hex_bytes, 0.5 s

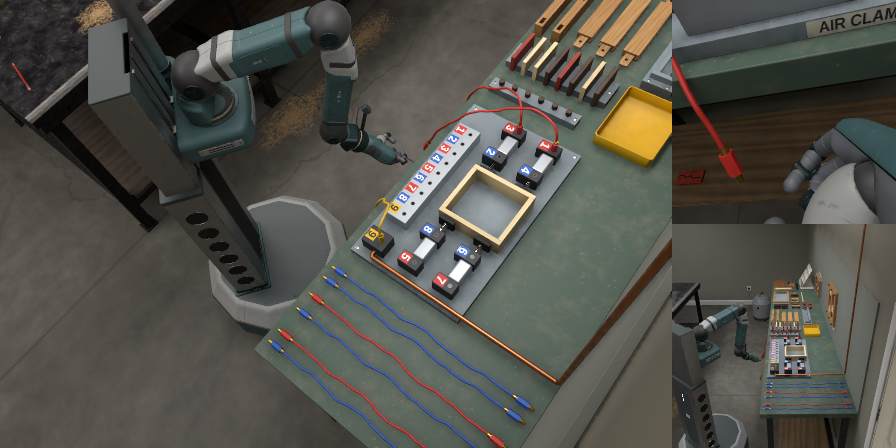R -35 1350 982, 47 64 61, 54 34 -77, 14, tips 17 27 106, 17 68 108, 6 44 74. Base. Camera 2100, -14 87 48, 99 16 0

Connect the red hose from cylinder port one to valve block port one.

9DC9EBA3B7D68E679DD9E800800800800800800800800800800800800
